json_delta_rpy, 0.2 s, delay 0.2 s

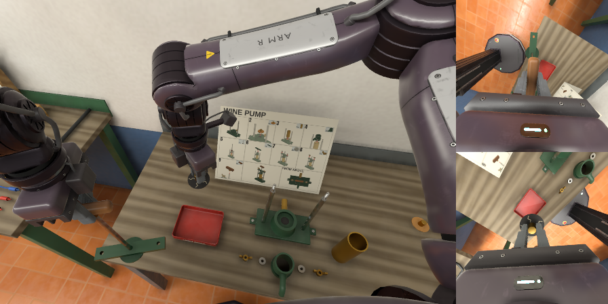R 445 5 330, 0 0 -100, -91 -41 0, 17. L 346 201 411, 0 0 -100, 100 -1 0, 19. Base. Head -10 50. Camera 133 -10 781, 63 -12 -77, -18 -98 0

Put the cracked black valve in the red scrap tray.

{"right": {"position": {"x": -0.1, "y": -1.4, "z": 0.0}, "grip": 0.14}, "left": {"position": {"x": -0.1, "y": -1.5, "z": 0.3}, "grip": 0.00}}
